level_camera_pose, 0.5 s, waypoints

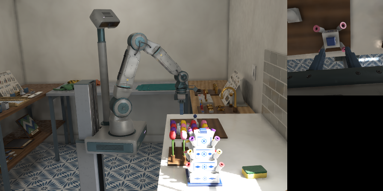R 216 535 1815, 0 100 0, -11 0 -99, 47. Base. Camera 1608, -1 23 97, 100 4 0
R554634704500600500489500401047 B500500500

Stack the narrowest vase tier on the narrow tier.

R554637706500600500491500400047
